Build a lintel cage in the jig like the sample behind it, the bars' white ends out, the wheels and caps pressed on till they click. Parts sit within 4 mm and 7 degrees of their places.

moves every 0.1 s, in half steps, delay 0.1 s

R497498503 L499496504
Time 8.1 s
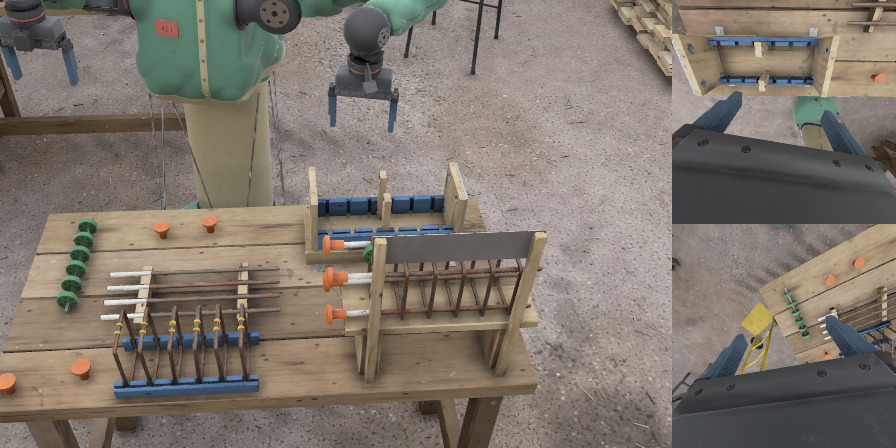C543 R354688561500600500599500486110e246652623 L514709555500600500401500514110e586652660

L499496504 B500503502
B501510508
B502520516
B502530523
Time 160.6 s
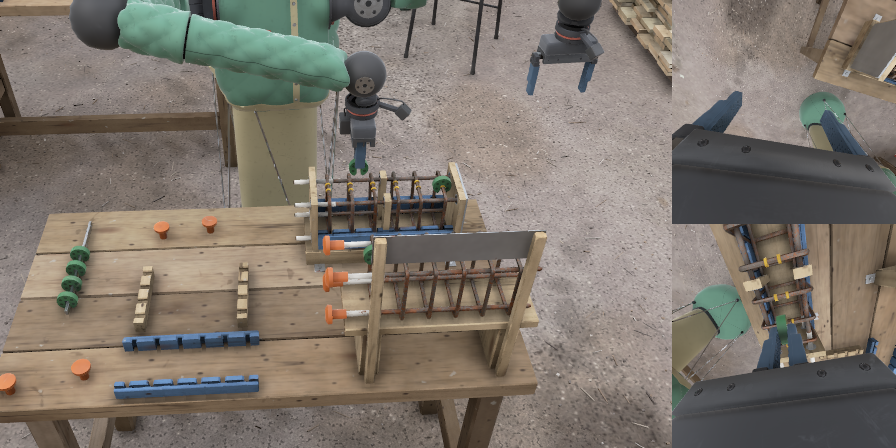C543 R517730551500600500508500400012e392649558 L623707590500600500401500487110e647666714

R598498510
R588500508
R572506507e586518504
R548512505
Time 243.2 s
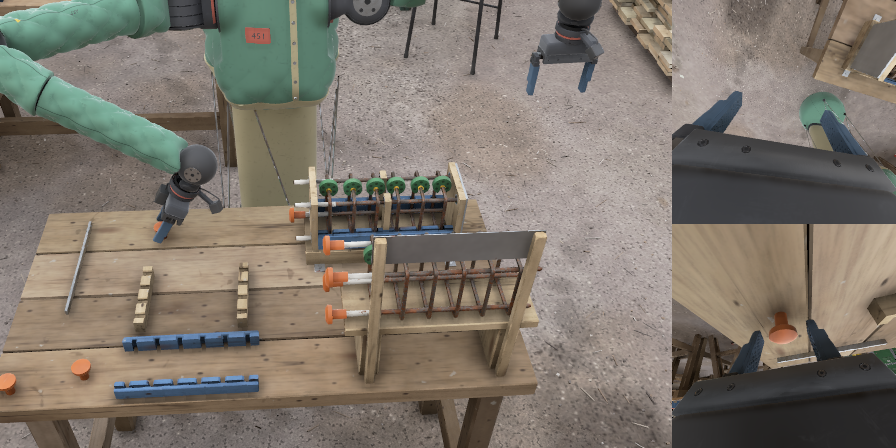C543 R398782551450586496508500400061e315679578 L623707590500600500401500487110e647666714

R498500502
R498498502500500500460
R498498502500500500460
R498498500500500500460
R498498502500500500460
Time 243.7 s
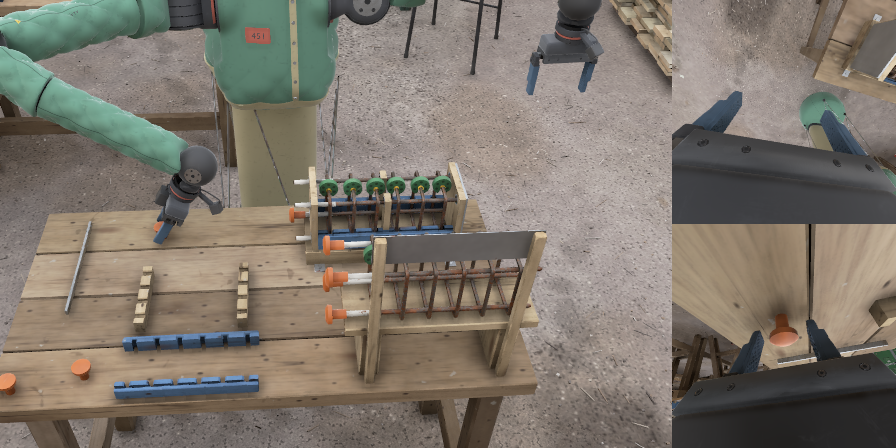C543 R398782551450586496508500400055e315679578 L623707590500600500401500487110e647666714

R498498502500500498465
hold
R498496502500500500500
R498484502
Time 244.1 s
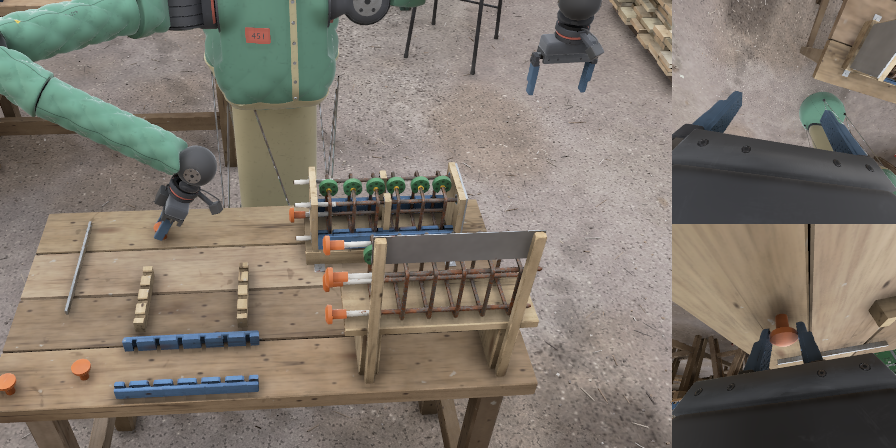C543 R398782551450587496508500400035e314679578 L623707590500600500401500487110e647666714

R500468502
R504452500500500496500
R512444498500500490500e492478512
R524452496502500482500e490484512
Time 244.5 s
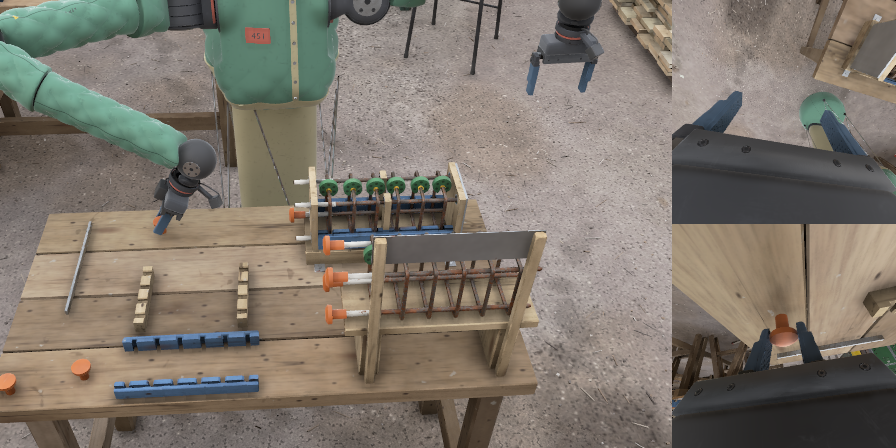C543 R398776551451587496508500400035e313677580 L623707590500600500401500487110e647666714

R534466493501500474500e486498512
R540482491503500470500e482510510
R546492489503500466500e488518506
R548498489503500464500
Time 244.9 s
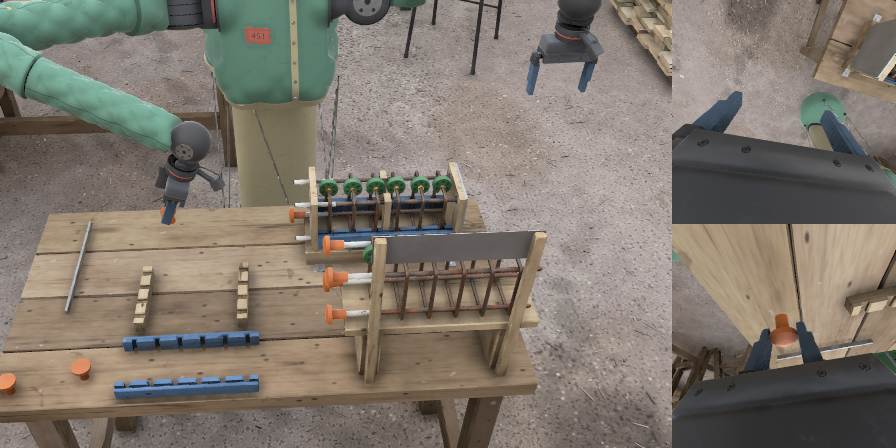C543 R406769549467594497508500400035e309675583 L623707590500600500401500487110e647666714

R550500489501500462500
R550500491501500462500
R550500491503500462500
R550500489503500462500
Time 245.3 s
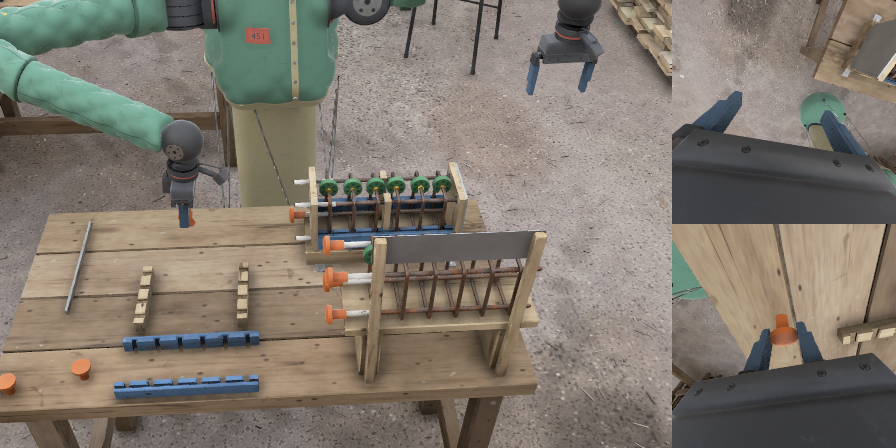C543 R417769546493600499508500400035e305681586 L623707590500600500401500487110e647666714

R550500489501500464500e492528502
R550500489503500462500e492530502
R550498489503500462500e496532500
R550496491501500462500
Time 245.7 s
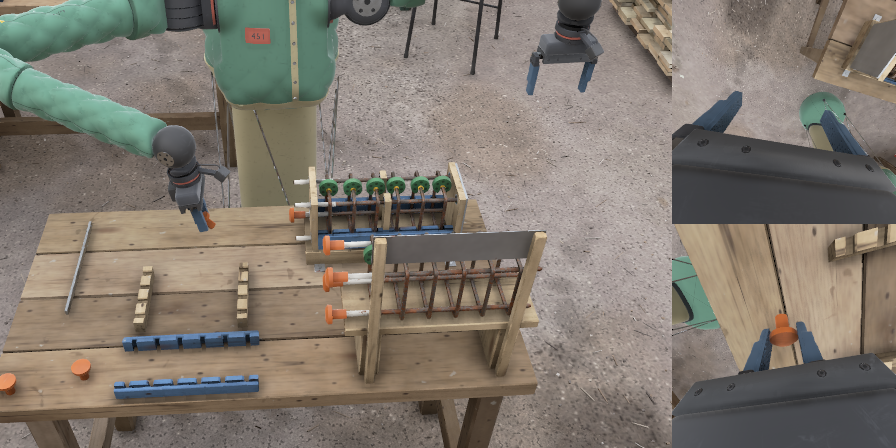C543 R428769544521598502508500400035e302687588 L623707590500600500401500487110e647666714

R548496491501500464500
R548496489503500464500
R548496489503500462500
R548494491503500462500
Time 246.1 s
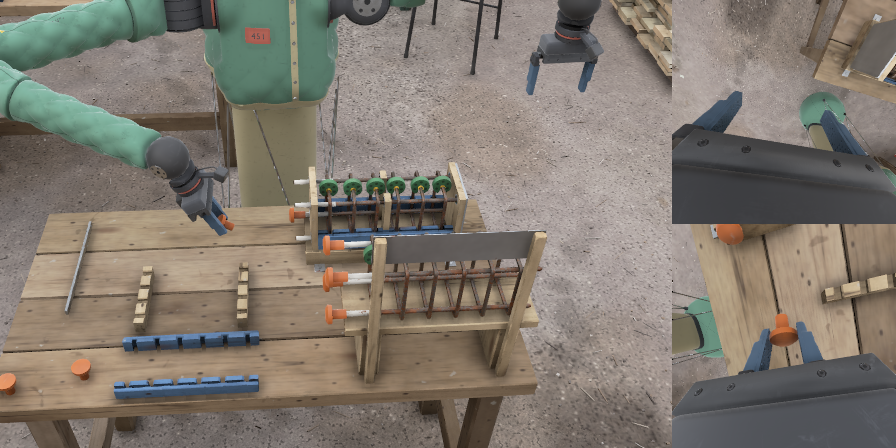C543 R440769541547588504508500400035e300694588 L623707590500600500401500487110e647666714

R548494491503500464500
R548494491501500464500e508546492
R548494491501500462500e510550492
R546498491503502464500
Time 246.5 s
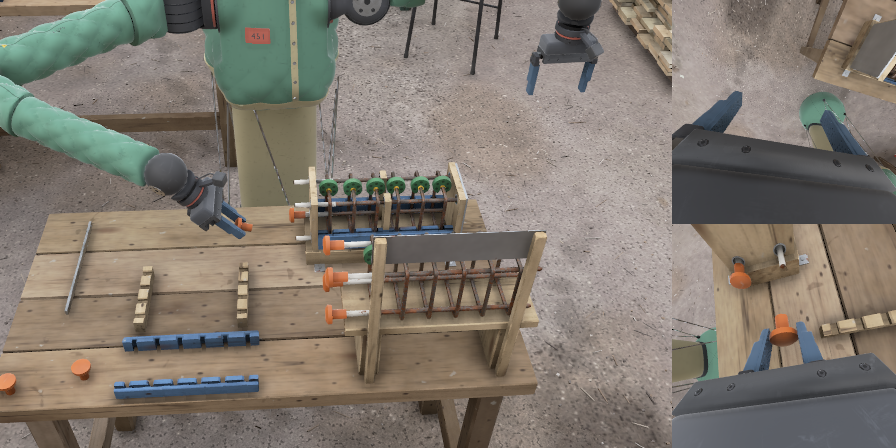C543 R451768538569572506508500400035e300704588 L623707590500600500401500487110e647666714

R546504491503502470500
R544510495502500476500
R542518499500500484500
R538522501500500490500
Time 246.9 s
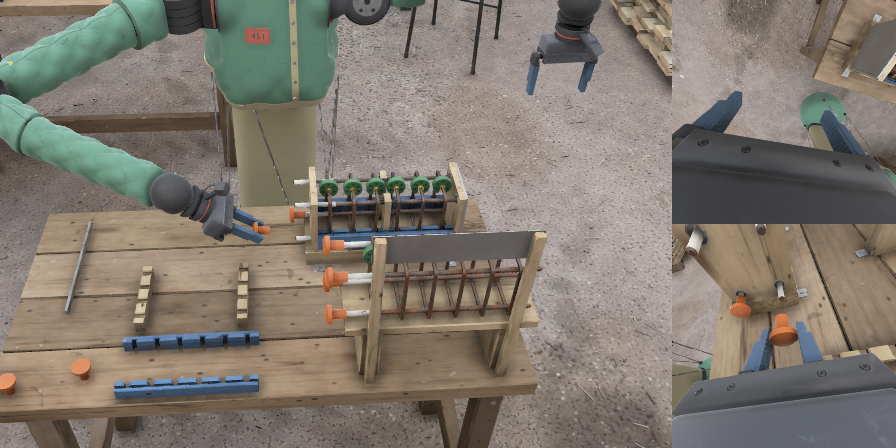C543 R461769536583555507508500400035e303715586 L623707590500600500401500487110e647666714

R532522503500500494500
R526518503
R518512504
R510506504
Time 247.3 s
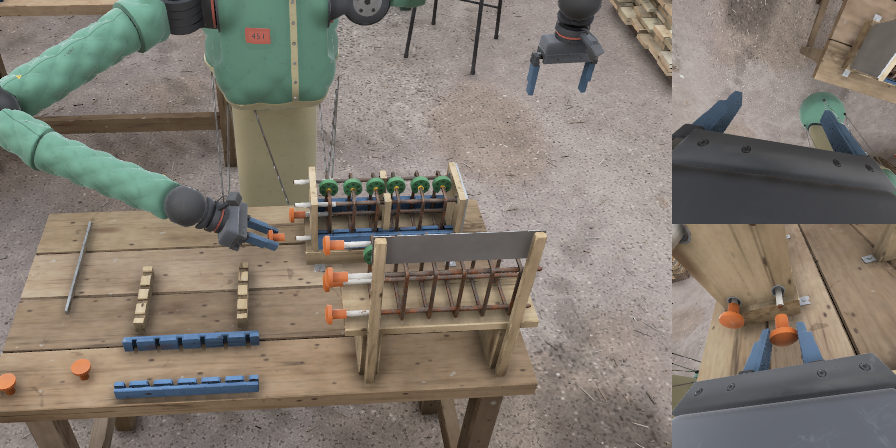C543 R469774536586550507508500400035e308721583 L623707590500600500401500487110e647666714

R504502502
R502498502
hold
hold
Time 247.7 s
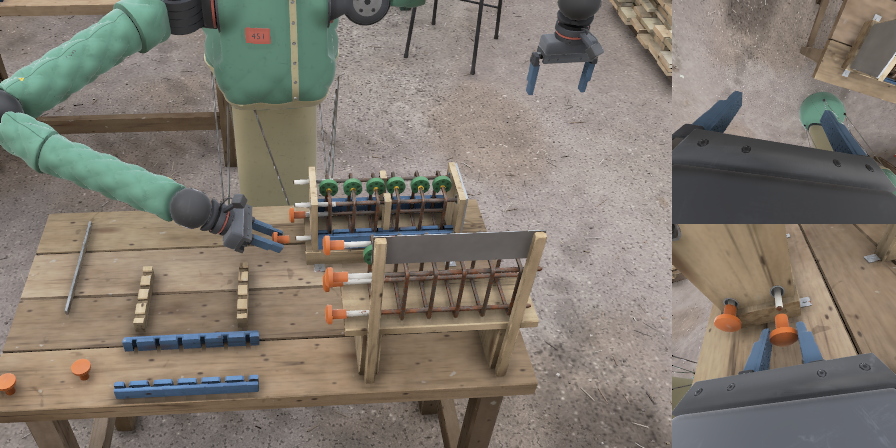C543 R471775536586550507508500400035e310722581 L623707590500600500401500487110e647666714

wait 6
R504496504500500498500
R510494504
R516494504
R522496504e524496480
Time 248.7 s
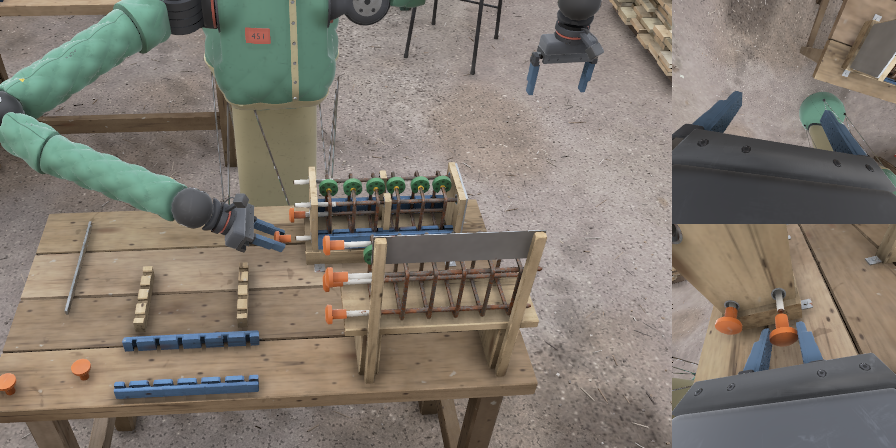C543 R472775537586550507508500400035e310722581 L623707590500600500401500487110e647666714

R528496503
R532496503
R532496505
R530496505
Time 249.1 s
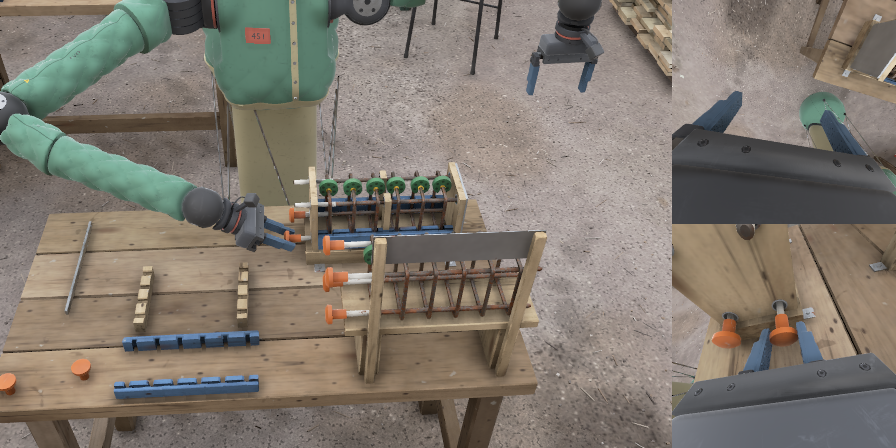C543 R479775537586550507508500400035e315721577 L623707590500600500401500487110e647666714

R522496504
R522496506
R524496505
hold
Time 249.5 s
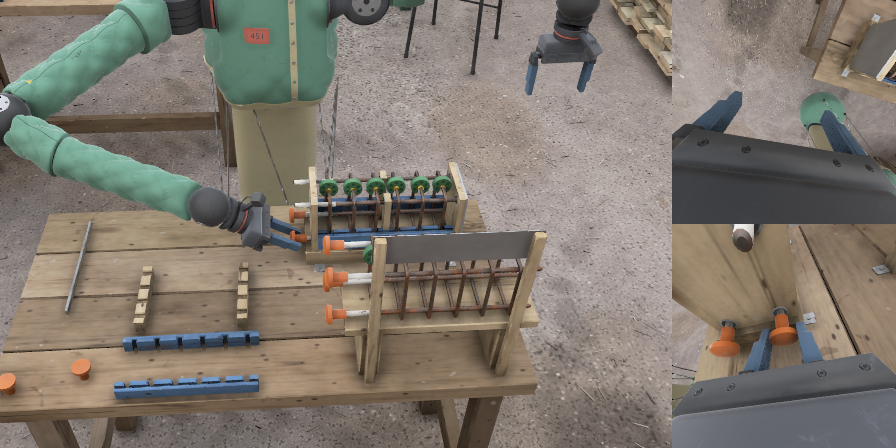C543 R481775537586551506507500400035e318719575 L622707590500600500401500487110e647666714

hold
hold
R516496506
R508496506
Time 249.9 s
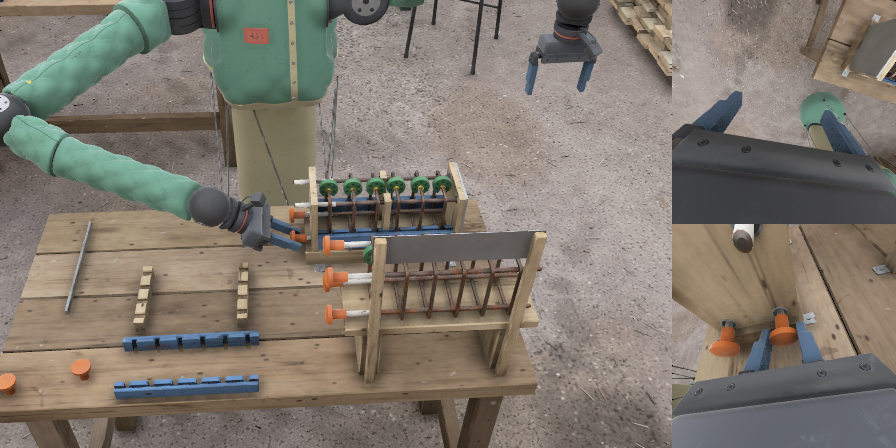C543 R481775537586551507508500400035e318719574 L622707590500600500401500487110e647666714

R504496504
R502496504
R500496504
hold
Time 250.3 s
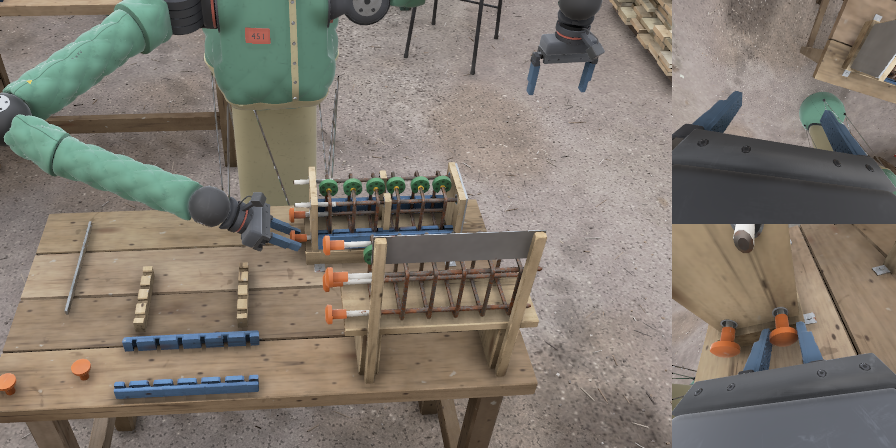C543 R481775537586551507508500400035e317720575 L623707590500600500401500487110e647666714

hold
R498496502500500500500 B500500500
hold
hold
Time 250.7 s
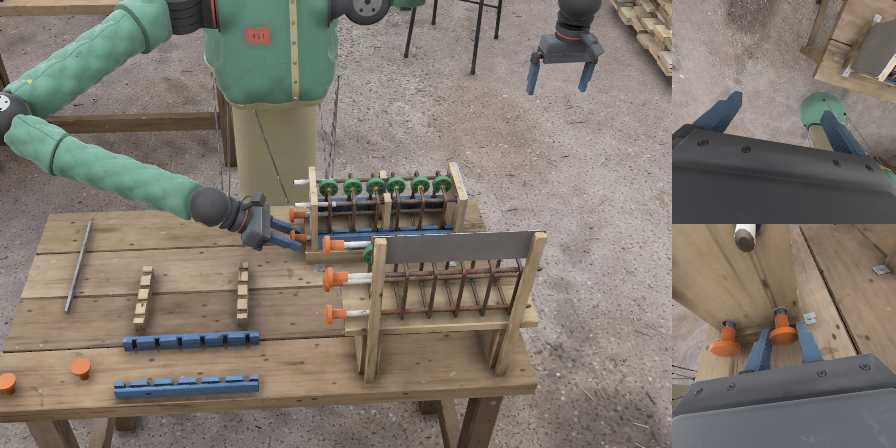C543 R481775537586551506507500400035e317720575 L623707590500600500401500487110e647666714

R498498502
hold
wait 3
R498496502500500500519
hold
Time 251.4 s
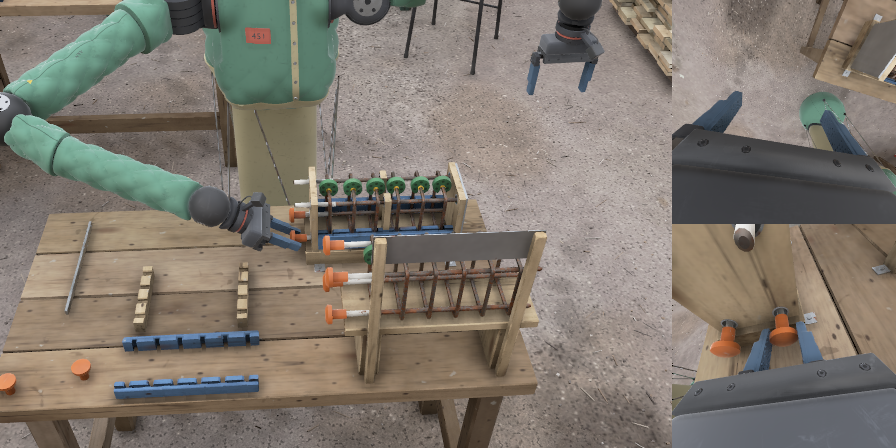C543 R481775537586551506507500400035e317720575 L623707590500600500401500487110e647666714

hold
hold
R494496502
R484492500500500498500
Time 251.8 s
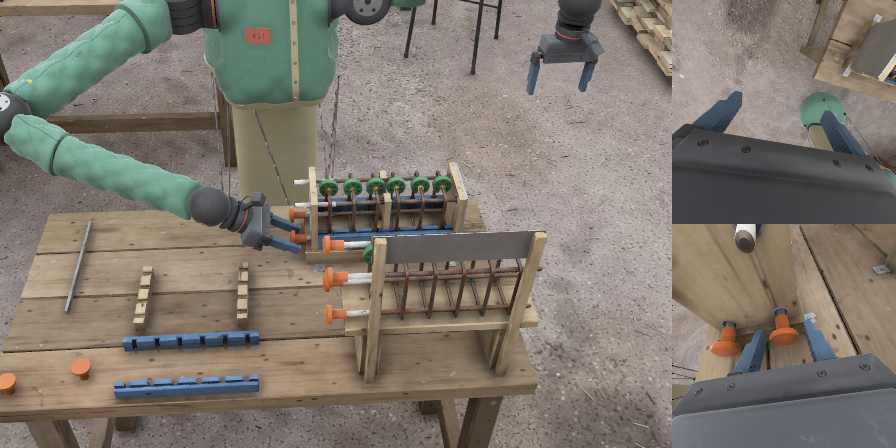C543 R481775537586551506507500400054e317720575 L623707590500600500401500487110e647666714

R470484501
R452468499500500498500
R440452497500500500506
R432440489500500504500
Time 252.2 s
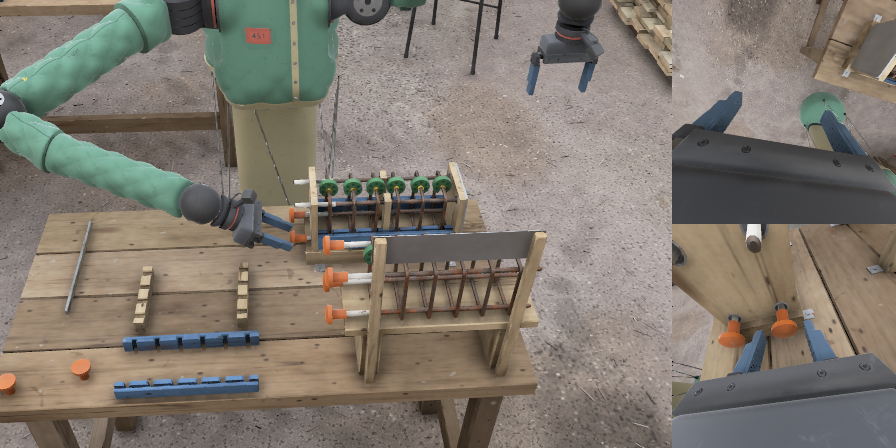C543 R475771537587550506507500400054e312720579 L623707590500600500401500487110e647666714

R430436481498498508500
R427448467498498516500e476456516
R427466455498500524500e488450506
R431480445499500528500e500452496
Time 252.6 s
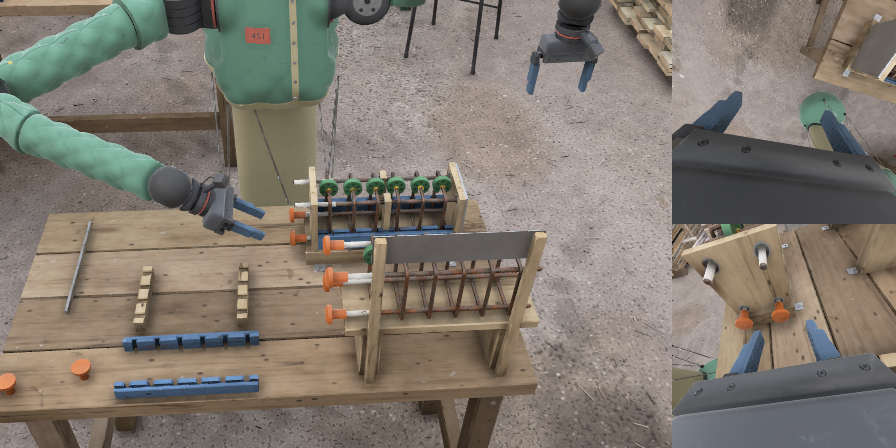C543 R460760532583556506508500400060e303712586 L623707591500600500401500487110e647666714

R431494439497500532500e510454488
R431500435497500536500
R431502435497500538500
R433504435497500538500
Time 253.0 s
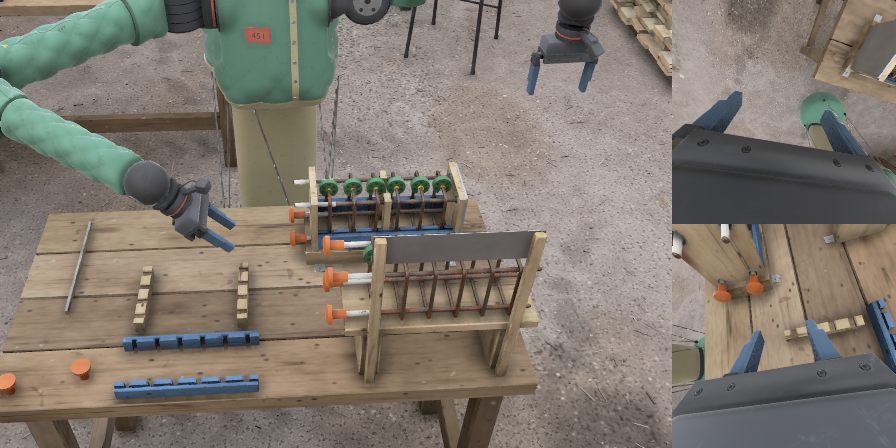C543 R445758519568574505508500400060e303701586 L623707590500600500401500487110e647666714

R433506435497500536500
R433506435497500536500e537464469
R431506433497500538500
R431502433497500538500
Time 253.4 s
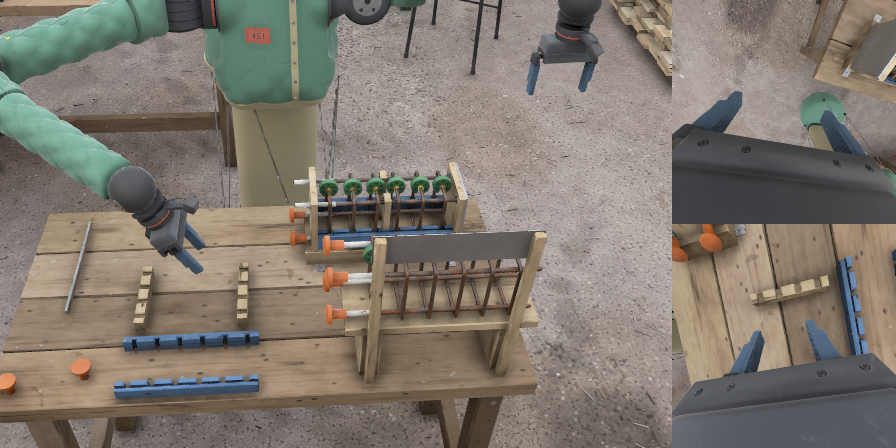C543 R430759504545589504508500400060e307693582 L623707590500600500401500487110e647666714

R433502435497500536500
R433502435495500536500
R431504435495500538500e551470465
R431502433497500538500
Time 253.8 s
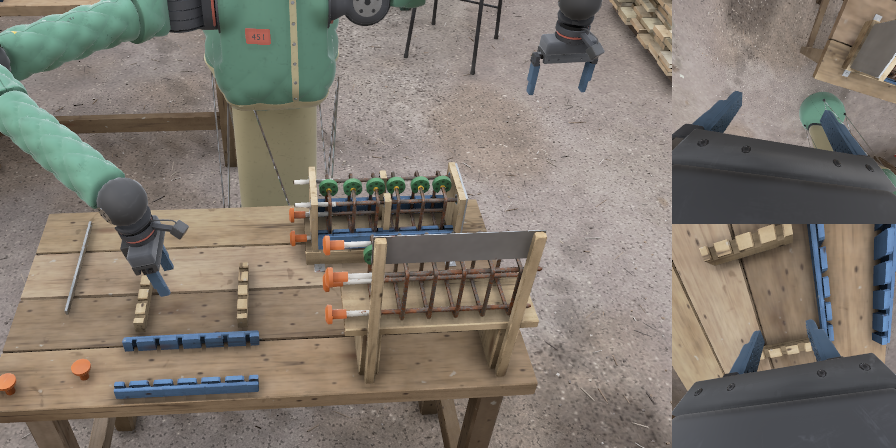C543 R415760489519598502508500400060e315687576 L623707590500600500401500487110e647666714

R433502435497500536500
R431502433497500538500
R431500433497500538500
R431500433495500538500
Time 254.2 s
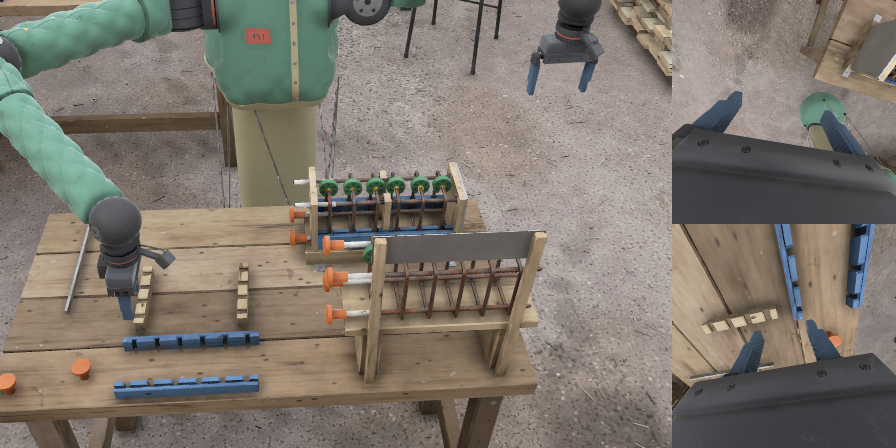C543 R400761474491600500508501400060e324682570 L623707590500600500401500487110e647666714

R433502435495498536500e567494463
R435508437497498534500e571498463
R443514445497500532500
R457526459496500526500
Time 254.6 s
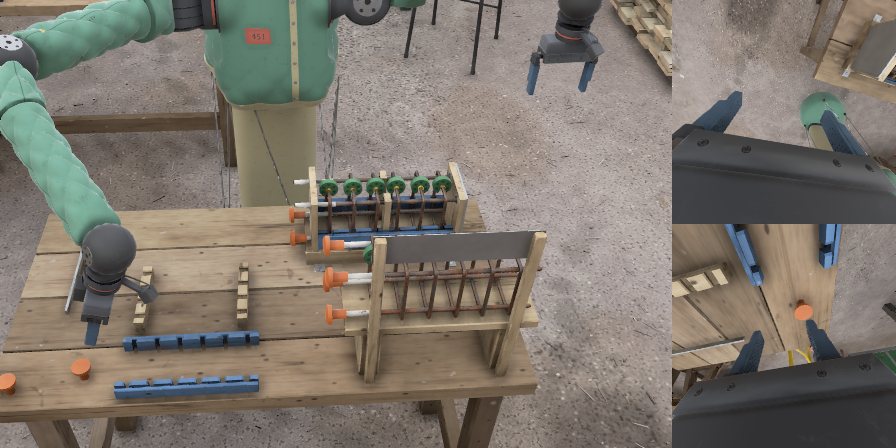C543 R385762460465594498508500400060e336679564 L623707590500600500401500487110e647666715

R471532473496498518500
R482530484498498510500
R488522492
R494510498498500502500
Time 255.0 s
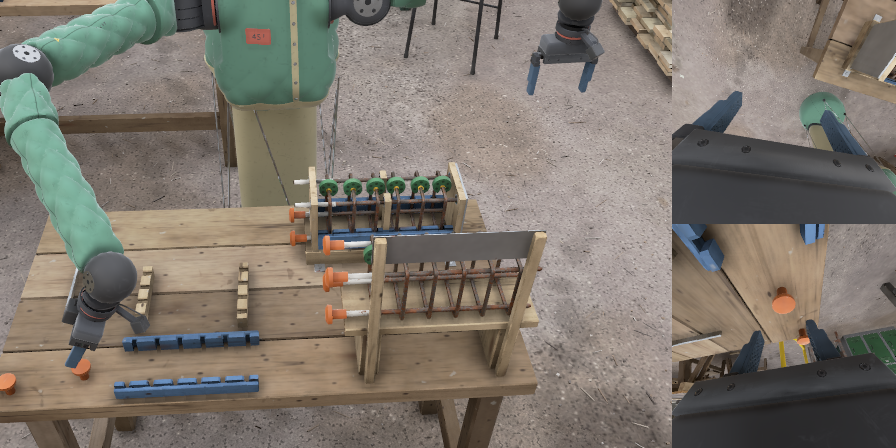C543 R378768453452588496508500400060e343682560 L623707590500600500401500487110e647666715

hold
R500500502
hold
hold
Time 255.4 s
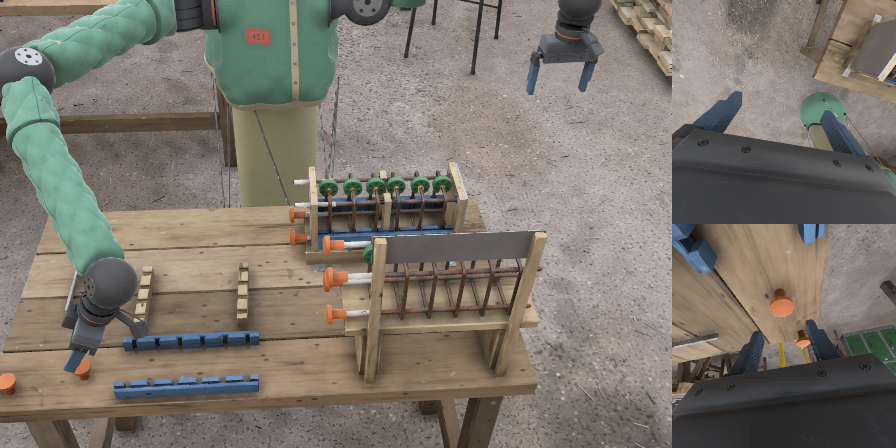C543 R378770452451587496508500400060e344683560 L623707590500600500401500487110e647666715

hold
R498506502
R498516502
R500526500
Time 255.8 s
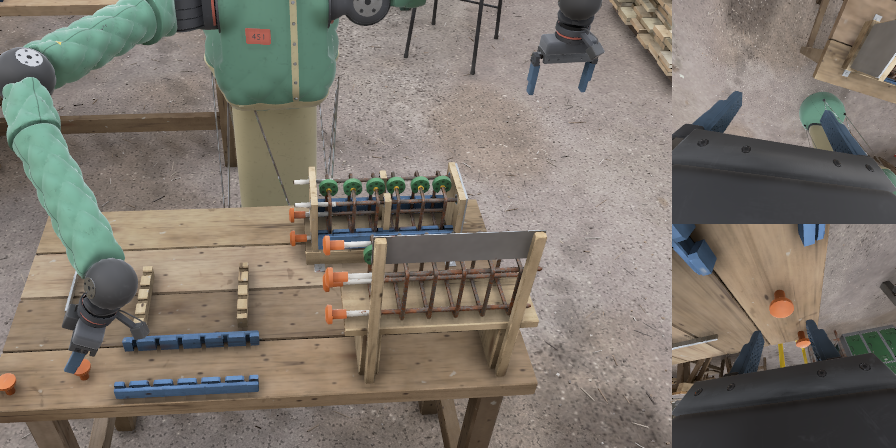C543 R378771452451587496508500400060e344683560 L623707590500600500401500487110e647666715

R498532500
R498534500502500502500
R498532500
R498526502
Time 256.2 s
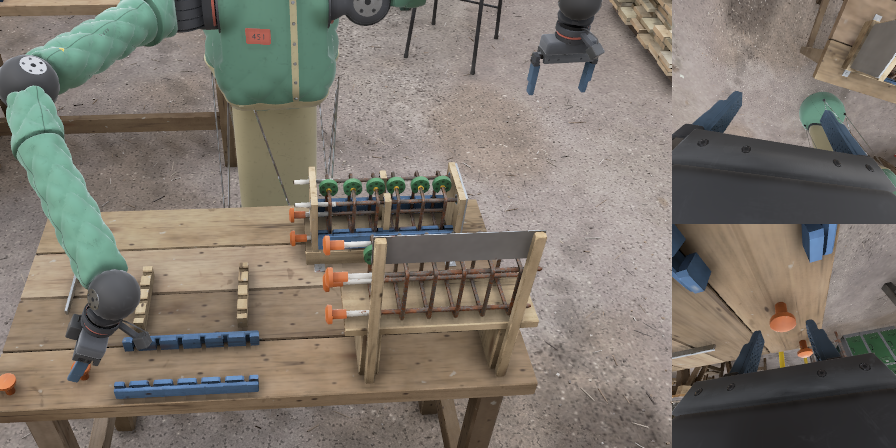C543 R378778452451587496508500400060e345687558 L623707590500600500401500487110e647666715

R496516502
R498506502
R498500502
hold
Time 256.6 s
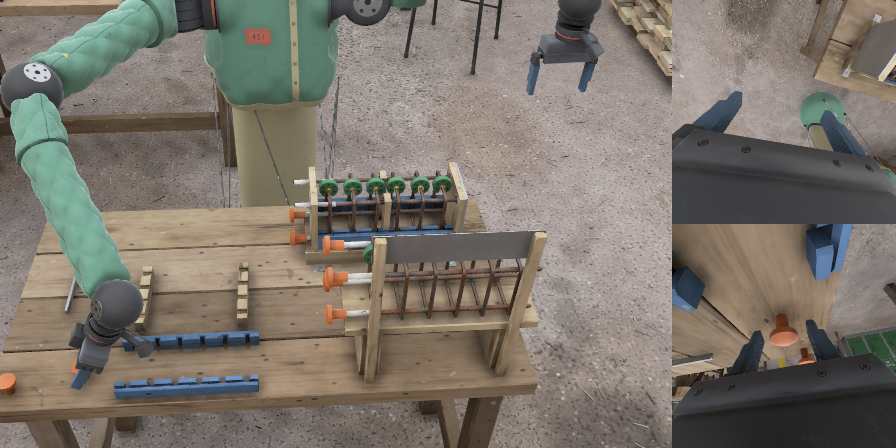C543 R378782452450587497508501400060e346690558 L623707590500600500401500487110e647666715

R498498502500500500460
R498498502500500500460
R498498502500500500460
R498498502498500500464
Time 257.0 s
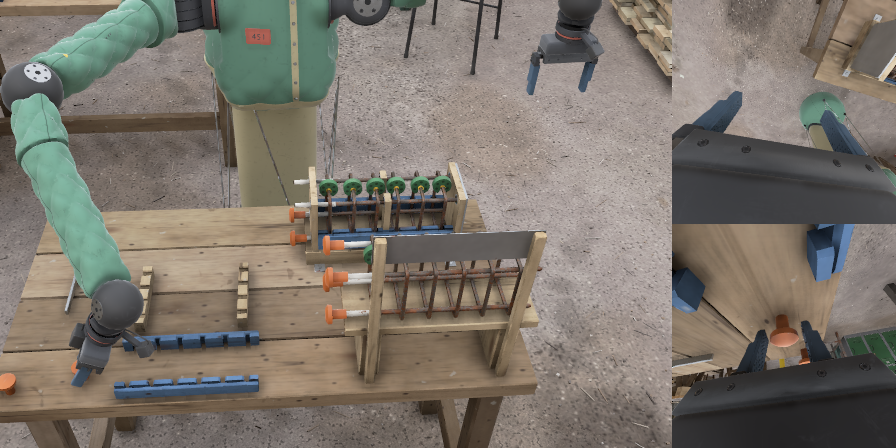C543 R378782452450587497508501400037e346690558 L623707590500600500401500487110e647666715

R498494502
R498480502
R500464504
R506448512502500494500
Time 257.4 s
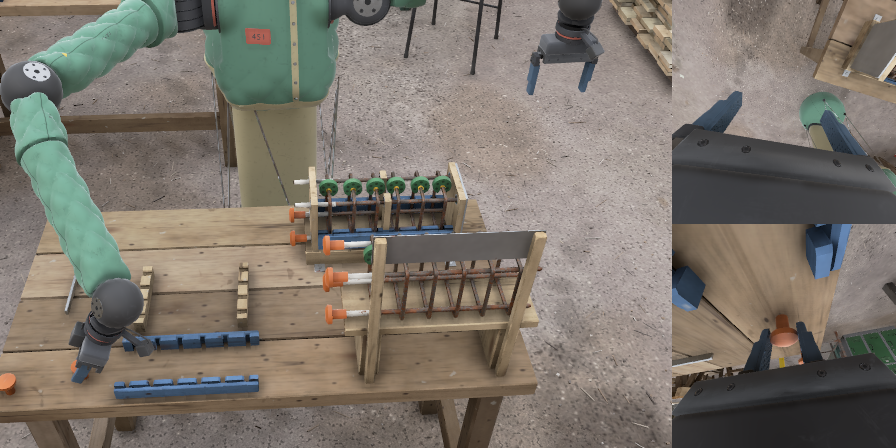C543 R378781452450587496508500400035e346689558 L623707590500600500401500487110e647666715

R514440524502500490500
R527446542502500482500
R543458561502500474500
R553472575503500468500e454488525
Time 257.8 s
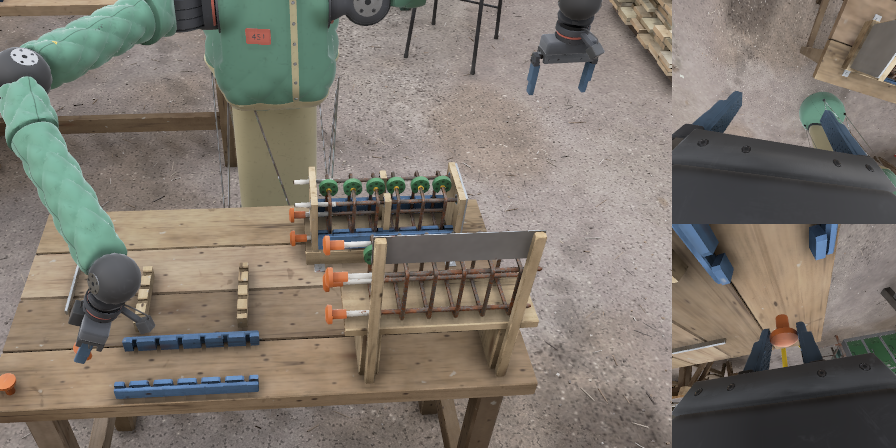C543 R382770457457590497508500400035e340683562 L623707590500600500401500487110e647666715

R562480583503502464500e452500525
R566486587503502462500e448514527
R568488589505500462500e452516527
R570488589505500460500
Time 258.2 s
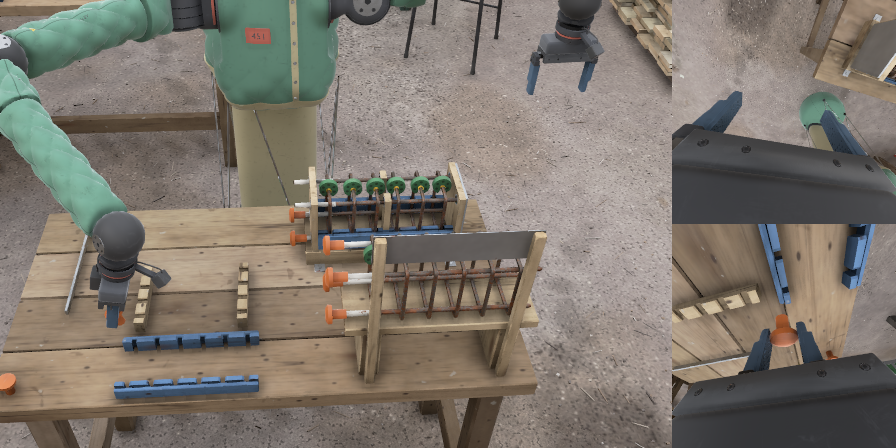C543 R395765474481598498508499400035e326681570 L623707590500600500401500487110e647666715

R570488589505500460500
R570486591503500460500
R570486591503500460500
R570484591505500458500e461528529
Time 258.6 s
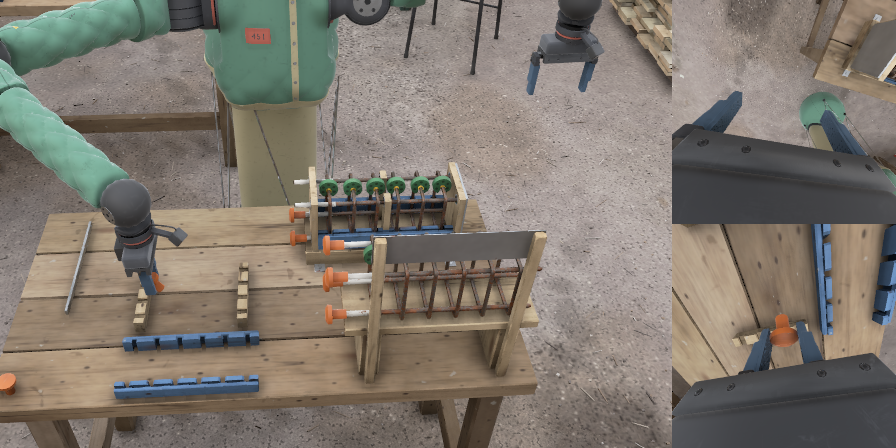C543 R411762493509600500508500400035e314685578 L623707590500600500401500487110e647666715

R570484593505500458500
R568484591503500460500
R570484591503500460500
R570484593505500460500
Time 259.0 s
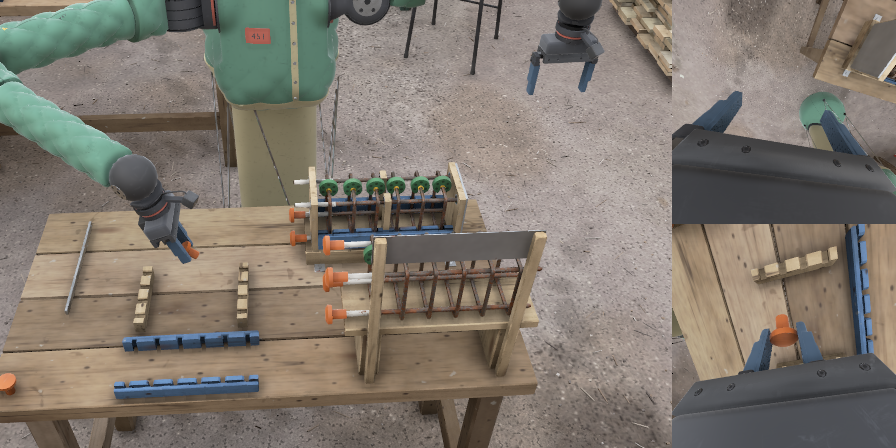C543 R426759512538593503508500400035e304690585 L623707590500600500401500487110e647666714

R570482591505500460500e476536520
R568480589503500458500e478532520
R568480591503500458500
R568480591503500460500
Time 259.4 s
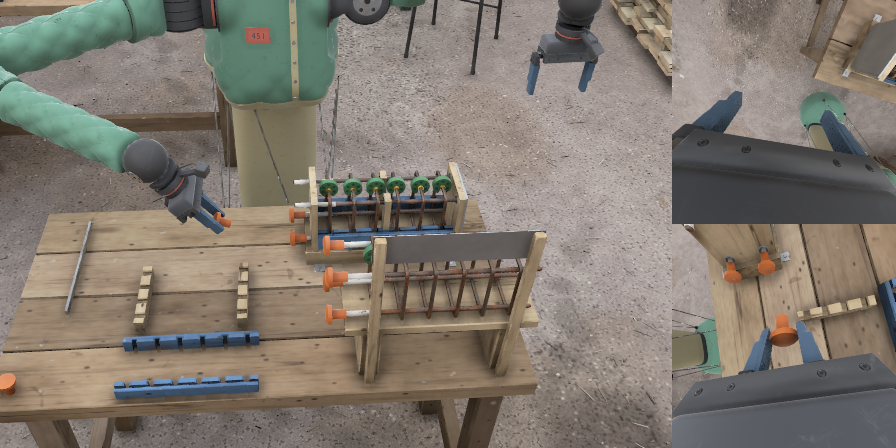C543 R442755532563578505508500400035e298697591 L623707590500600500401500487110e647666714

R568480587503500462500
R561482573503500468500
R557488561504500474500e512530488
R553490541502500482500e520518478
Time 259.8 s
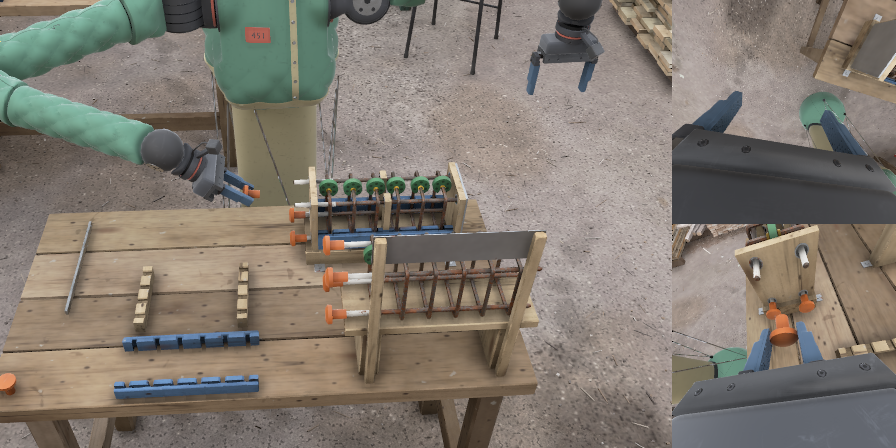C543 R456751550581558506508500400035e295705594 L623707590500600500401500487110e647666714

R546492525500500488500e527512471
R538494515e531506469
R526496508e528500473
R516498506e518504482
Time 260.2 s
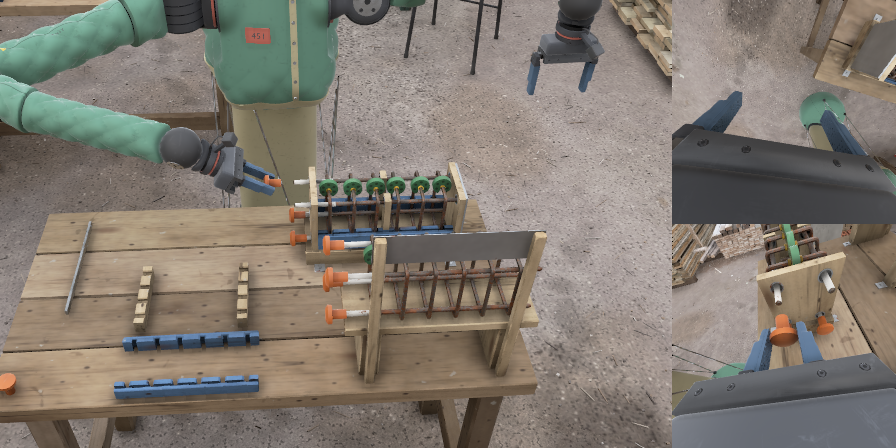C543 R467750556586550507508500400035e299706589 L623707590500600500401500487110e647666714

R508498504e512506488
Re508500492
hold
hold
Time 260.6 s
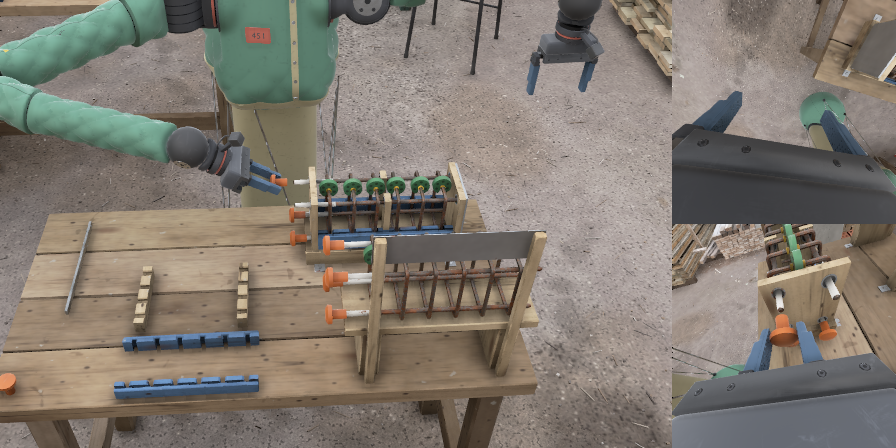C543 R469750556586550507508500400035e301706587 L623707590500600500401500487110e647666714

hold
hold
R504498502
R508498502500498498500
R512496504
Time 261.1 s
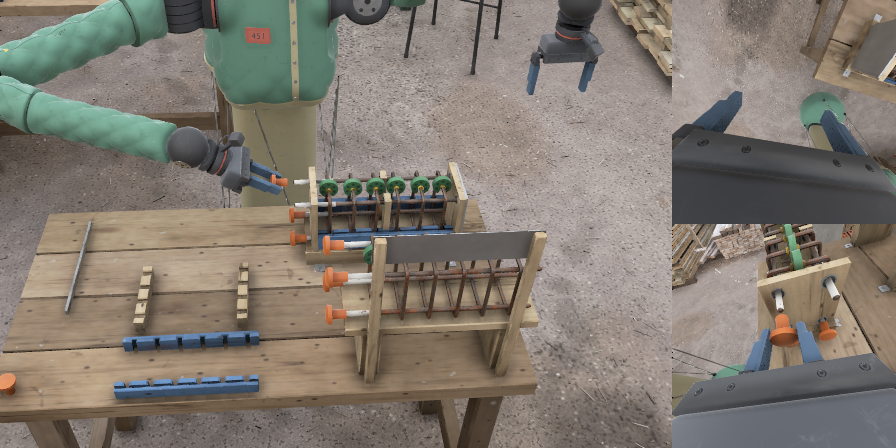C543 R470750556586550507508500400035e302706587 L623707590500600500401500487110e647666714

R516496504
R520496504
R524498504
R526498504
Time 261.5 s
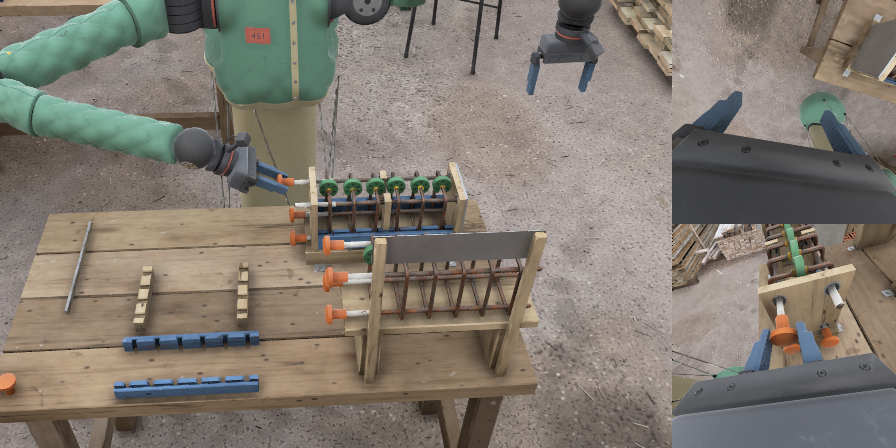C543 R474750557587549507508500400035e305706584 L623707590500600500401500487110e647666714

R526498506
R524496506e530492475
R524496506e530492475
R522496506e530496477
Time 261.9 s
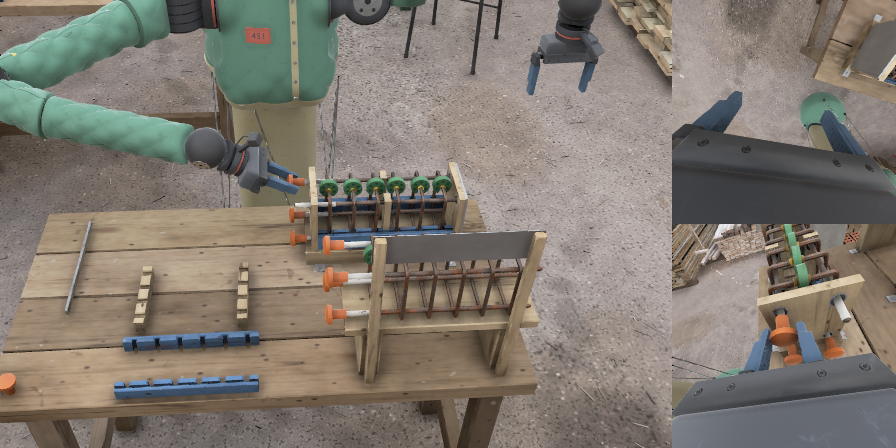C543 R479750557587550507508500400035e310704580 L623707590500600500401500487110e647666714

R526498505
hold
R526498505
hold
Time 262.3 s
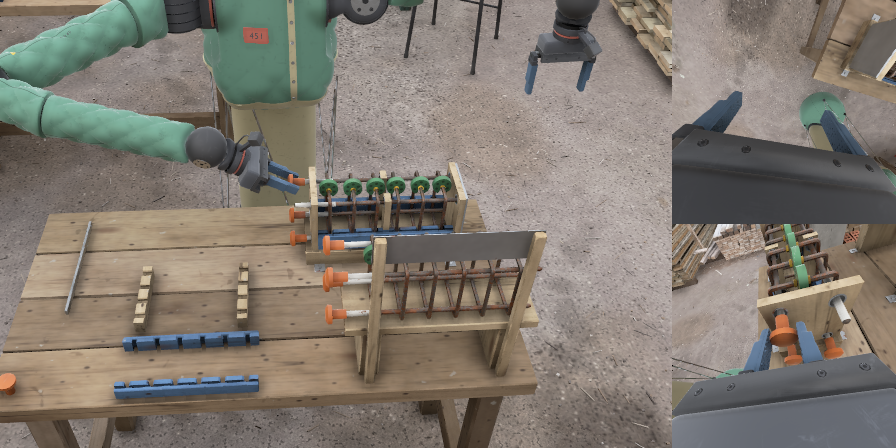C543 R479750557586550507508500400035e311702578 L622707590500600500401500487110e647666714

R526498505
R518498506
R510498504
R506498504
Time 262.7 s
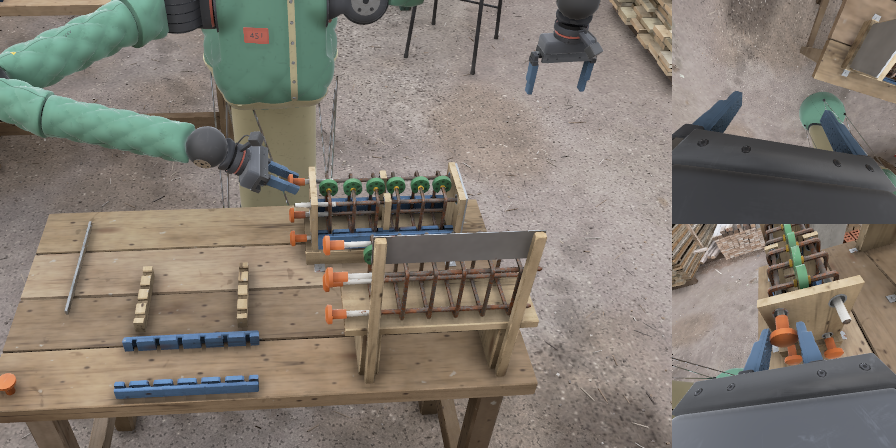C543 R479750557586550507508500400035e311702578 L623707590500600500401500487110e647666714

R502498504
R502498504
R502498504500500498500
hold
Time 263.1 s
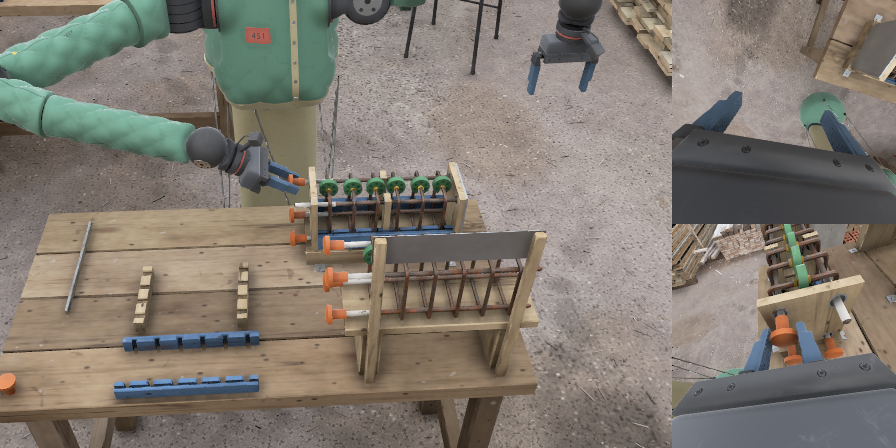C543 R479750557586550507508500400035e310703579 L624707591500600500401500487110e647666715

hold
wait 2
R498498502500500500500
hold
hold
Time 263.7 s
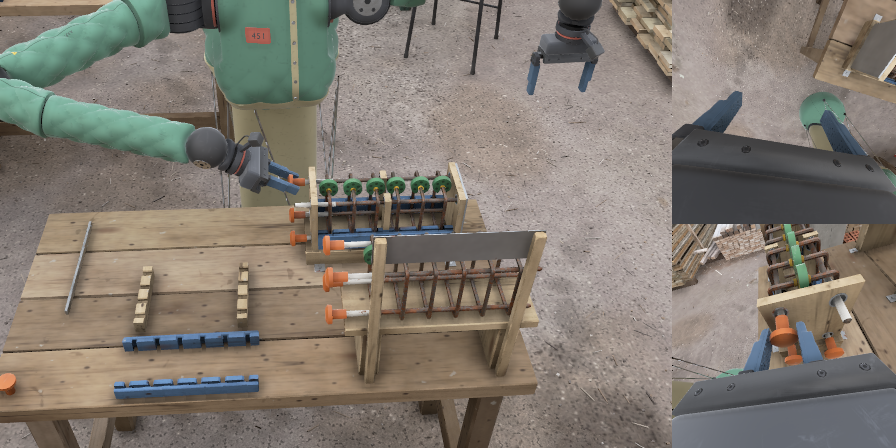C543 R479750557586550507508500400035e310703579 L623707590500600500401500487110e647666714

hold
R498496502500500500520
hold
hold
hold
